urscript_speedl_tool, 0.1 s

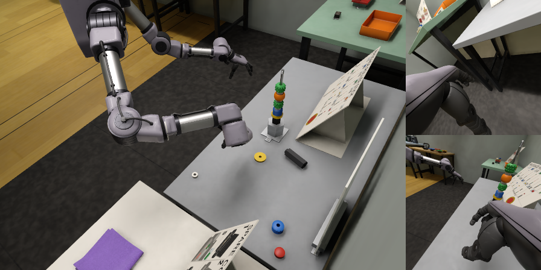R 29 847 754, -36 91 23, 62 5 78, 33, tips 15 14 125, 23 79 126, 5 44 74, -11 40 66, -27 38 59. L 127 1037 1415, 0 100 0, -98 0 -21, 96, tips 15 12 123, 26 -105 124, 5 -106 125, -16 -106 122, -40 -102 103. Base. Camera 1705, -6 73 68, 100 8 0

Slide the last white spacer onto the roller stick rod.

speedl(in_tool([0.056, -0.206, 0.169, 0.21, -0.09, -0.45]), a=5) # right
rq_move(168) # right
set_thumb([0.000, 0.000, 0.000]) # right
set_index([0.000, 0.000, 0.000]) # right
set_middle([0.000, 0.000, 0.000]) # right
set_ring([0.000, 0.000, 0.000]) # right
set_little([0.000, 0.000, 0.000]) # right
speedl(in_tool([0.000, 0.000, 0.000, 0.00, 0.00, 0.00]), a=5) # left
rq_move(0) # left
set_thumb([0.000, 0.000, 0.000]) # left
set_index([0.000, 0.000, 0.000]) # left
set_middle([0.000, 0.000, 0.000]) # left
set_ring([0.000, 0.000, 0.000]) # left
set_little([0.000, 0.000, 0.000]) # left
set_base([0.000, 0.000, 0.00])
